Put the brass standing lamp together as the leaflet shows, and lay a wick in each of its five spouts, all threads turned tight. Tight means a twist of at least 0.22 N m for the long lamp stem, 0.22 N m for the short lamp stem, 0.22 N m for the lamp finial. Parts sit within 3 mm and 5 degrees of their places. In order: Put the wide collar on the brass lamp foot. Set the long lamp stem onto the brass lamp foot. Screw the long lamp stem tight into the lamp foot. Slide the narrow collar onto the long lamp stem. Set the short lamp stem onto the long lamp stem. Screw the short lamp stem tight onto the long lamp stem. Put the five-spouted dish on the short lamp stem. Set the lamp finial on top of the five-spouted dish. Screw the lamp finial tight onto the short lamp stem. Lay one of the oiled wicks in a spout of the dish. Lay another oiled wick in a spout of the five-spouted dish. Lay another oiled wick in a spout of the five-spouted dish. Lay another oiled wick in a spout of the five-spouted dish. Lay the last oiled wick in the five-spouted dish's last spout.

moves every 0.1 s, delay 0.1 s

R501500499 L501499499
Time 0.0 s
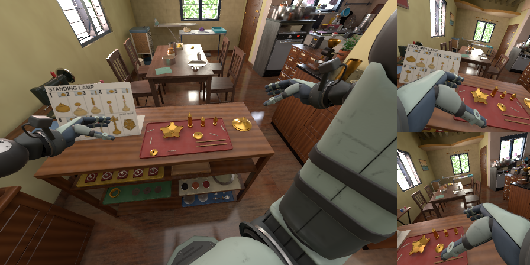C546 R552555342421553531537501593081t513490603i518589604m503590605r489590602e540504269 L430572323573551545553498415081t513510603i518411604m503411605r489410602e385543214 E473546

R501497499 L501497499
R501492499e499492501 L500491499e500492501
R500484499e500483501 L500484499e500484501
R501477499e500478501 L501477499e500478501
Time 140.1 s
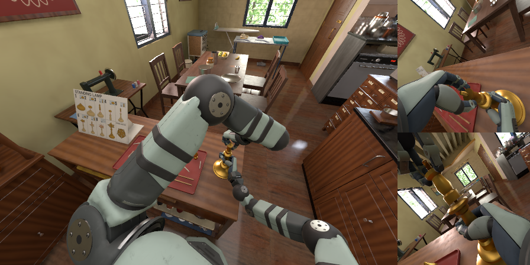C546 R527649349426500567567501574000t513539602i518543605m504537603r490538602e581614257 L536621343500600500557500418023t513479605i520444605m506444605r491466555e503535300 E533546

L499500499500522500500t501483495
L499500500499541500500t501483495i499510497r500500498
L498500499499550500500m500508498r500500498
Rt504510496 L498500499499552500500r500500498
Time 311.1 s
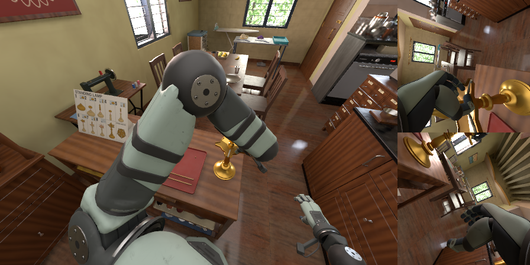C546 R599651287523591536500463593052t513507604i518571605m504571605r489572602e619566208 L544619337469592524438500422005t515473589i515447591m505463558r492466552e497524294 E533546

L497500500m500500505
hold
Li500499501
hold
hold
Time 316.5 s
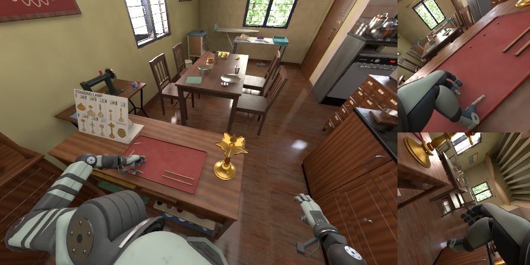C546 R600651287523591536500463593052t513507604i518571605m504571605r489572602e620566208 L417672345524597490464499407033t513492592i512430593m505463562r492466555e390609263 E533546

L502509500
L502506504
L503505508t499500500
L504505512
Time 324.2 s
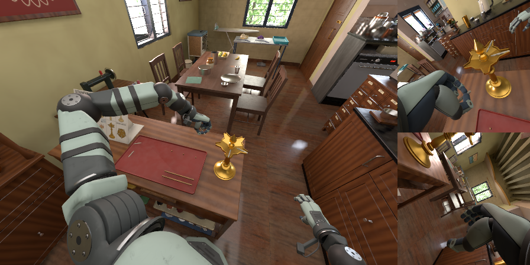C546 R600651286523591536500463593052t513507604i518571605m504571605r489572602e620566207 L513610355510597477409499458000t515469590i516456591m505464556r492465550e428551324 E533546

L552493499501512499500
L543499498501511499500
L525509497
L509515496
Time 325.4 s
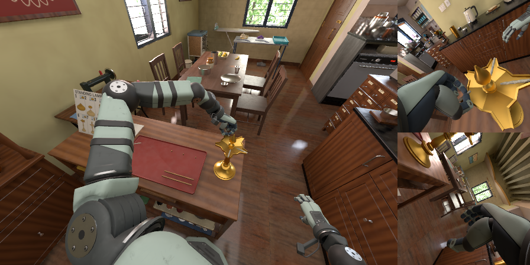C546 R599651286523591536500463593052t513507604i518571605m504571605r489572602e619566207 L535615353507597477404500472000t515469590i516456591m505464556r492465550e445552330 E533546

L500507496
L500507496
L500506497
L499506497
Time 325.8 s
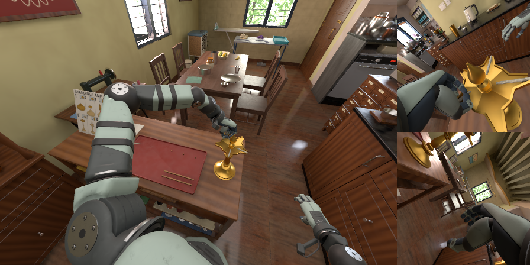C546 R599651286523591536500463593052t513507604i518571605m504571605r489572602e619566207 L535618352507597477404500471000t515469590i516456591m505464556r492465550e445553330 E533546

hold
Lt501499500m500500501
Li500501500m500500501
Lt500501500i500499500m500500499
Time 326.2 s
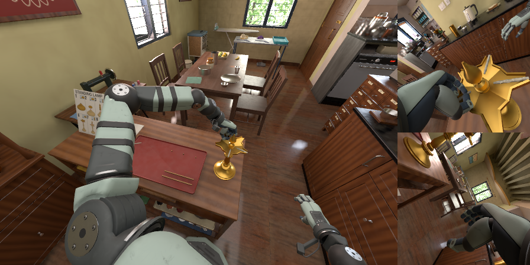C546 R600651287523591536500463593052t513507604i518571605m504571605r489572602e619566207 L535619351507597477404500471000t515469590i516456591m505464557r492465550e445553331 E533546

L499501500m500500499
Li500498500
Lt500502500i500498500
Lt499504500i499495500
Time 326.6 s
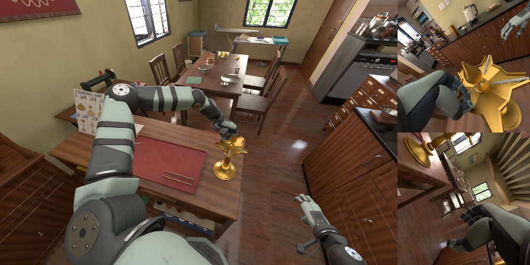C546 R600651287523591536500463593052t513507604i518571605m504571605r489572602e619566207 L535619351507597477404500471000t515470590i516456591m505464556r492465550e445553330 E533546

Lt499509501i498489501m500500502r500500502
Lt499510502i498487501m500500504r500501503
L498501502500499500500t499509501i498487501m500500502r500501504
Lt499506500i498489501m500500502
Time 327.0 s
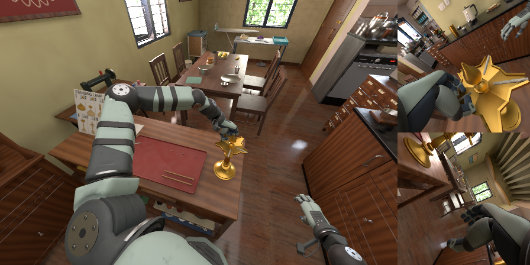C546 R600651287523591536500463593052t513507604i518571605m504571605r489572602e619566208 L535619351507597477404500471009t515478591i515448590m505464559r492466552e445553331 E533546

L499501501t499501500i498495502m500500503r500500502
Lt499500500i499499501
Lt499496499i500503500m500500501r500500499
Lt500496499m500500497r500500497
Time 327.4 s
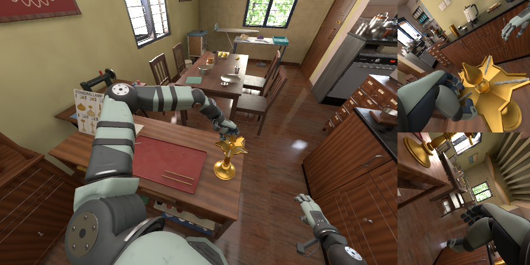C546 R600651287523591536500463593052t513507604i518571605m504571605r489572602e619566207 L535619351507597477404500471014t514480591i514443590m505464561r492466555e445553330 E533546

L498501500t500496499i500503500m500500497
Lm500500497r500500498
L498499500t500497500i500503500m500500497r500500498
L497490503t501493498i501507498r500500498
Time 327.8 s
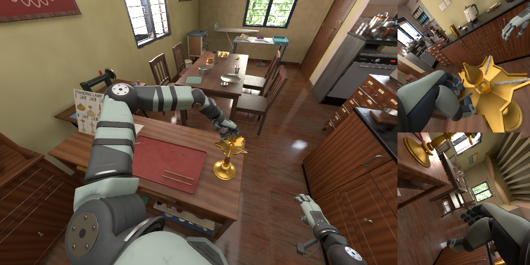C546 R599651287523591536500463593052t513507604i518571605m504571605r489572602e619566207 L535619351507597477404500471009t514476589i515446590m505464559r492466552e445553330 E533546

L496478507t501491497i501509497m500500497r500500498
L494470510t500502501i499497502m500500505r500500505
L488471511500498500500r500500505
L480483509500492500500
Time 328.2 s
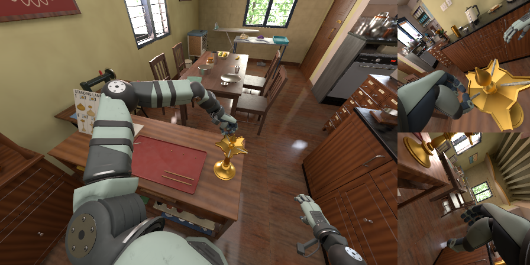C546 R599651286523591536500463593052t513507604i518571605m504571605r489572602e619566207 L534611354507597477404500471000t515470588i516452589m505464556r492466551e445550329 E533546

L484494505
L493500501500497500500i500499500m500499501
hold
Lm500500501
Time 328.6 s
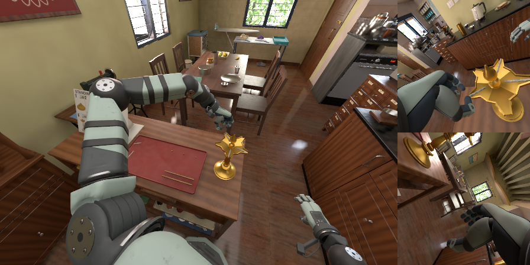C546 R600651286523591536500463593052t513507604i518571605m504571605r489572602e620566207 L529607357509597477407500464008t514475590i515445592m505464562r492466555e441548327 E533546

hold
hold
L492501500500497500500
L461508507500480500500
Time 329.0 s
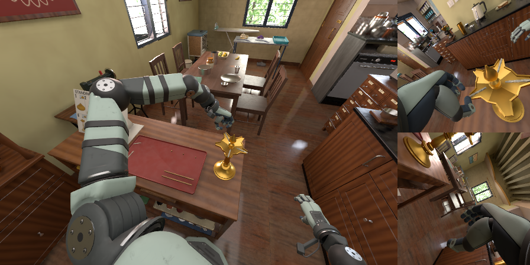C546 R599651286523591536500463593052t513507604i518571605m504571605r489572602e619566207 L529607357509597477407500463009t514476590i515445592m505464563r492466555e440548327 E533546

L429516512500463500500
L420521510500460499500
L430523506500466499500
L440526505500470501500
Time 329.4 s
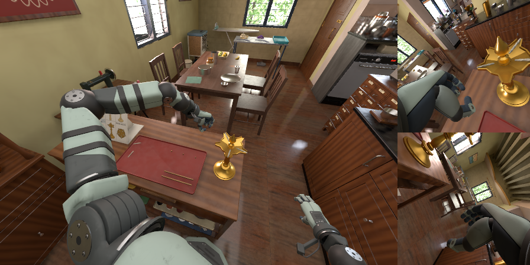C546 R600651286523591536500463593052t513507604i518571605m504571605r489572602e620566207 L503614362520597484434501425009t514476590i515445592m505464563r492466555e414558318 E533546

L445526504500471501500
L445526503500472501500
L443526502500472501500
L442526502500472501500
